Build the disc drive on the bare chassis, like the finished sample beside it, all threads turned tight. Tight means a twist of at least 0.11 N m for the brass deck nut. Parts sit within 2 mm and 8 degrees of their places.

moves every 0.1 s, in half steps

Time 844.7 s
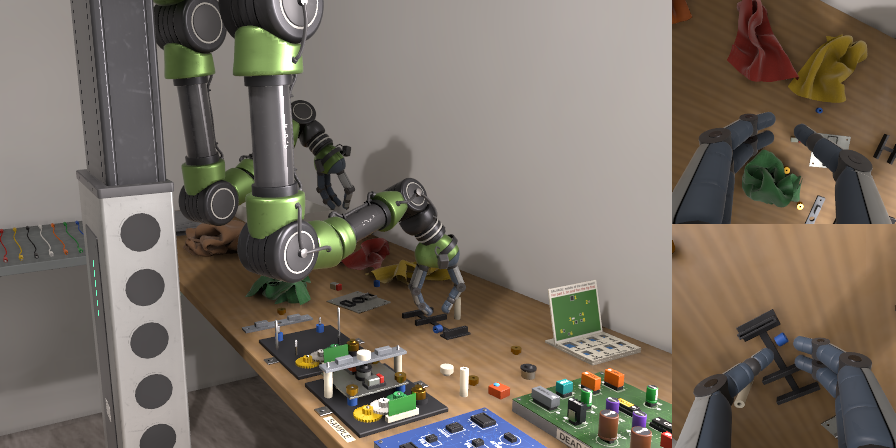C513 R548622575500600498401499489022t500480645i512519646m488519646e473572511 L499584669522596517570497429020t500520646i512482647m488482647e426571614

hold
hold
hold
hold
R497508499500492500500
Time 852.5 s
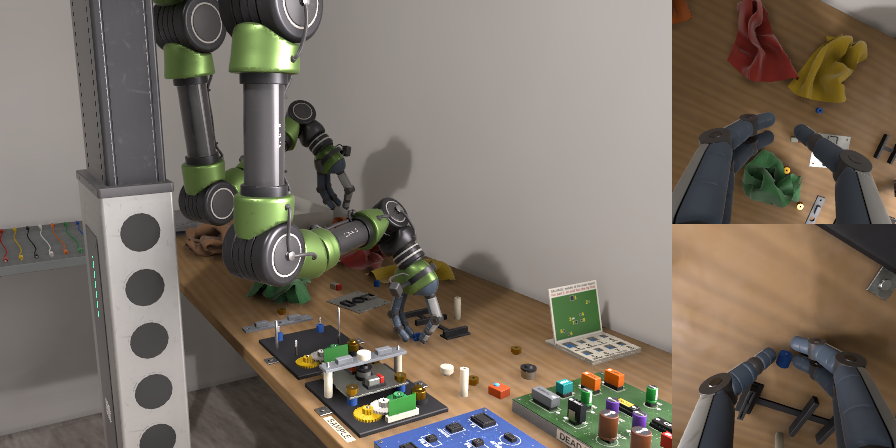C513 R536631563500600500416500554015t500483646i512515647m488516647e468571504 L499584669522596517570497429020t500520646i512482647m488482647e426571614

Rt500506500i500495500m500495500
Rt500506500i500495500m500495500
Rt500501500i500494500m500499500
Rt500501499i500494499m500500499
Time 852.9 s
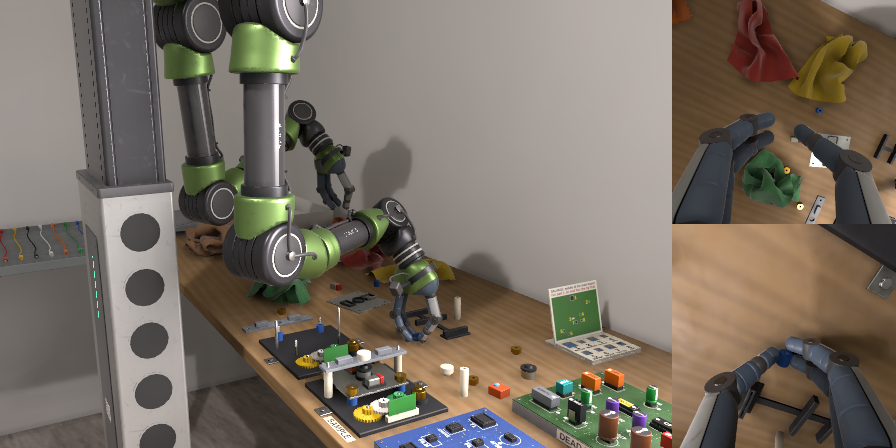C513 R536631563500600500416500554008t500486646i512510647m488513647e468571504 L499584669522596517570497429020t500520646i512482647m488482647e426571614

Ri500494500
Rt500506498i500499499m500495499
Rt500508497i500499498m500493498
Rt500508498
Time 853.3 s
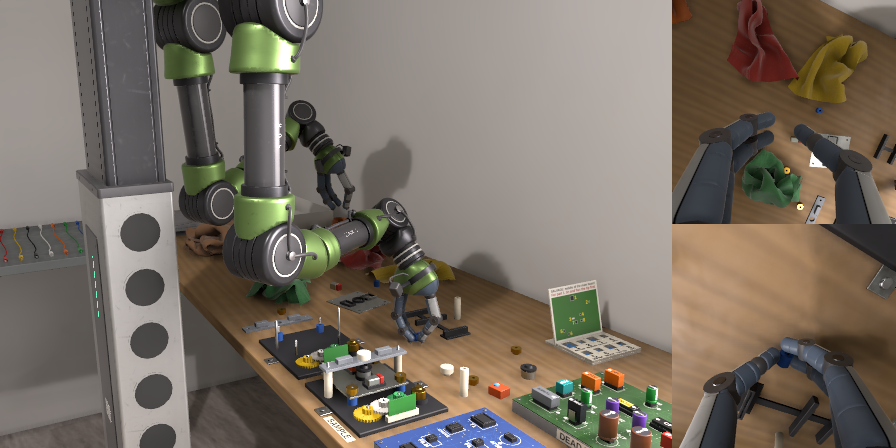C513 R536632563500600500416500554004t500488645i512505646m488513647e468571504 L499584669522596517570497429020t500520646i512482647m488482647e426571614

R497502497t500506498
hold
R497502497500502500500
hold
hold
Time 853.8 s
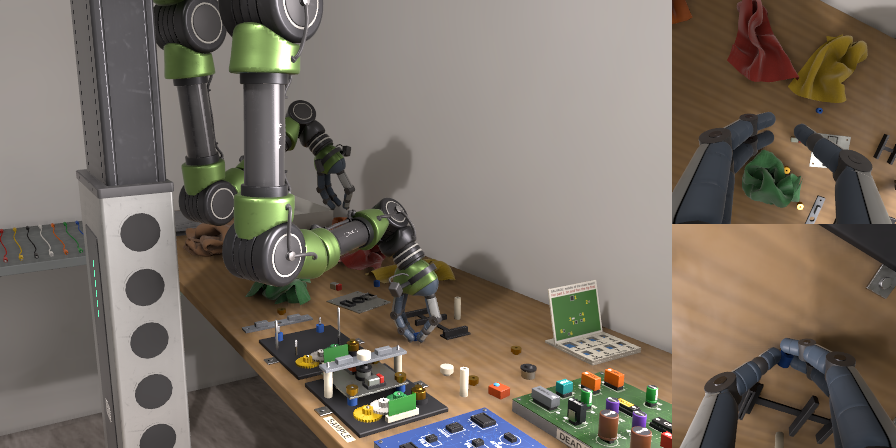C513 R535632563500600500416500555003t500488645i512505645m488513647e468571504 L499584670522596517570497429020t500520646i512482647m488482647e426571614

hold
R497498497
R497494497
R497488499
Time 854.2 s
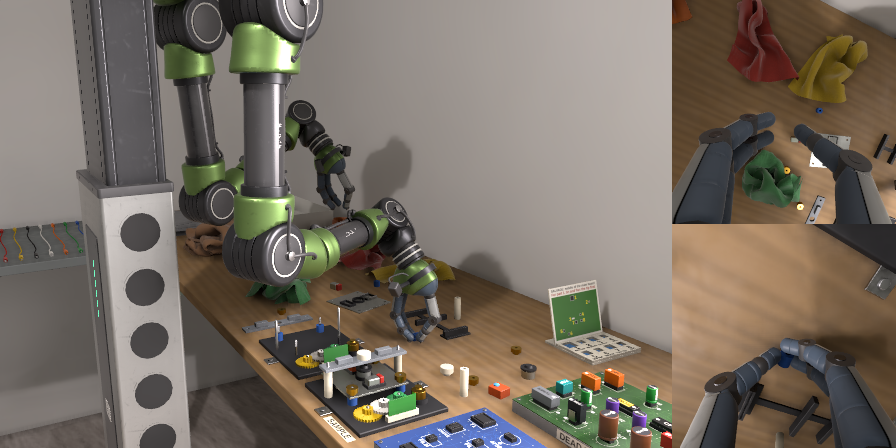C513 R535631563500600500417500555003t500488645i512505645m488514647e468571504 L499584670522596517570497429020t500520646i512482647m488482647e426571614

R499482498500498500500
R500478500498496501500
R500476500494494502500
R498478501488490503500
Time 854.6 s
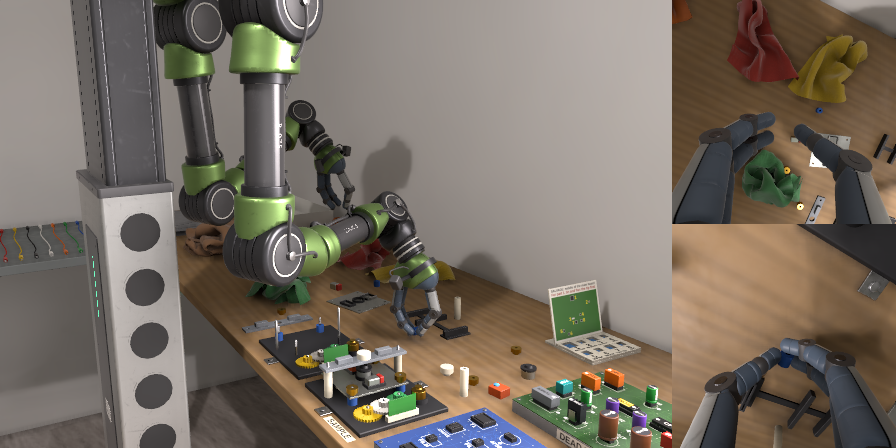C513 R535628563499600498415500553003t500489645i512505645m488514647e468571504 L499584669522596517570497429020t500520646i512482647m488482647e426571614

R496482501483486505500
R494488502477482507500
R494492502471478509500
R493496505465472510500
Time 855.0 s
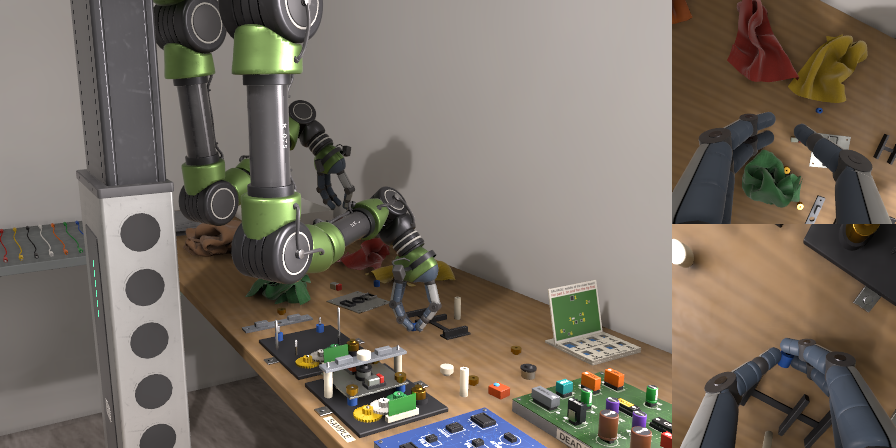C513 R535626563496599484410504543003t500489645i512505645m488514647e471571508 L499584669522596517570497429020t500520646i512482647m488482647e426571614

R493498503461468511500
R491498506459466512500
R489500504456464513500
R489500504454462514500
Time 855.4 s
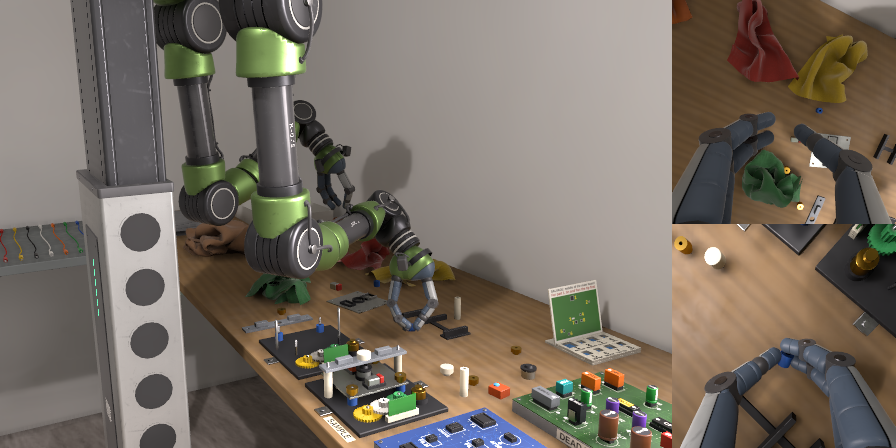C513 R533626563496592460403506524003t500489645i512505645m488514647e475572514 L499584670522596517570497429020t500520646i512482647m488482647e426571614

R490500506452460515500
R488502507450460515500
R488502507450458515500
R487504505450458515500
